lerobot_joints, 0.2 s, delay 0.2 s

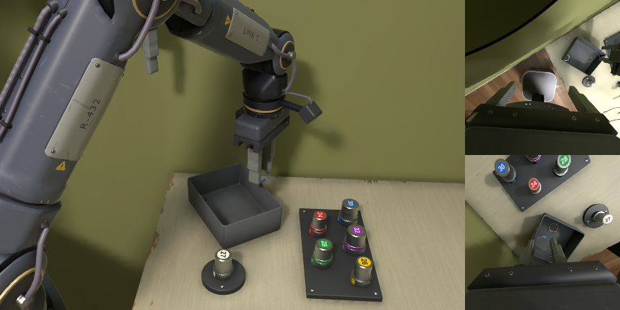R joints -11 36 -16 86 -12 59 88, 525 -244 107, 0 0 -100, -99 -11 0, 32. L joints -38 33 -1 72 -15 87 40, 446 -10 286, 0 0 -100, 0 -100 0, 110. Torso joints 470. Camera -46 -632 586, 66 52 -54, 62 -78 0
{"right_j1.pos": -10.7, "right_j2.pos": 35.9, "right_j3.pos": -16.2, "right_j4.pos": 85.5, "right_j5.pos": -12.5, "right_j6.pos": 59.4, "right_j7.pos": 87.8, "right_grip.pos": 29, "left_j1.pos": -38.2, "left_j2.pos": 33.1, "left_j3.pos": -0.7, "left_j4.pos": 72.4, "left_j5.pos": -15.4, "left_j6.pos": 87.2, "left_j7.pos": 40.1, "left_grip.pos": 100, "t1.pos": 469.9}

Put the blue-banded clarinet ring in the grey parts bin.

{"right_j1.pos": -14.4, "right_j2.pos": 36.1, "right_j3.pos": -14.8, "right_j4.pos": 93.2, "right_j5.pos": -14.2, "right_j6.pos": 53.5, "right_j7.pos": 94.9, "right_grip.pos": 0, "left_j1.pos": -38.2, "left_j2.pos": 33.1, "left_j3.pos": -0.7, "left_j4.pos": 72.4, "left_j5.pos": -15.4, "left_j6.pos": 87.1, "left_j7.pos": 40.1, "left_grip.pos": 100, "t1.pos": 469.9}
